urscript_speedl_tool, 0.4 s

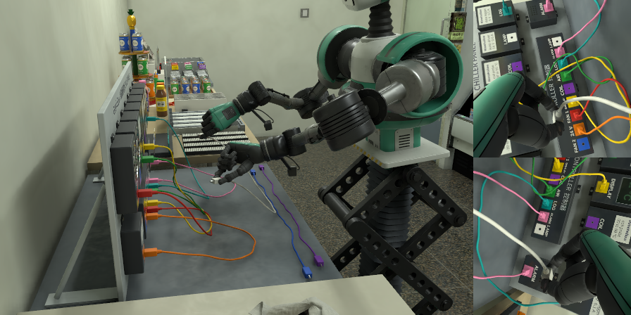R -108 402 1410, -68 58 44, -50 7 -86, 3, tips 14 34 124, 16 59 126, 7 45 63, -10 43 55, -22 42 50. L -52 442 1126, -72 48 -50, 62 11 -78, 3, tips 15 -33 124, 18 -58 127, 7 -45 63, -10 -43 56, -22 -42 50. Base. Camera 1336, 0 32 95, 100 1 0

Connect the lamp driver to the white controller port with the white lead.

speedl(in_tool([-0.060, 0.041, -0.009, -0.50, -0.18, -0.29]), a=5) # right
rq_move(255) # right
set_thumb([0.000, 0.000, 0.000]) # right
set_index([0.000, 0.000, 0.000]) # right
set_middle([0.000, 0.000, 0.000]) # right
set_ring([0.000, 0.000, 0.000]) # right
set_little([0.000, 0.000, 0.000]) # right
speedl(in_tool([0.065, -0.211, -0.036, 0.47, 0.01, 0.36]), a=5) # left
rq_move(255) # left
set_thumb([0.000, 0.000, 0.000]) # left
set_index([0.000, 0.006, -0.003]) # left
set_middle([0.000, 0.000, 0.000]) # left
set_ring([0.000, 0.000, 0.000]) # left
set_little([0.000, 0.000, 0.000]) # left
set_base([0.000, 0.000, 0.000])
